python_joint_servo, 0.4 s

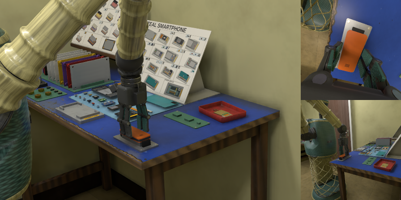R joints 138 18 42 130 117 44 -26, 518 -23 50, 0 0 -100, 96 27 0, 53. Torso joints 511. Base. Camera 60 -1441 645, 32 89 -32, 93 -36 -6
arm.servo_j([2.406, 0.315, 0.737, 2.268, 2.047, 0.775, -0.448])
arm.gripper.move(0.053)
torso.move(0.511)
base.move(0.000, 0.000, 0.000)

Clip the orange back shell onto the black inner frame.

arm.servo_j([2.418, 0.320, 0.744, 2.267, 2.066, 0.787, -0.459])
arm.gripper.move(0.062)
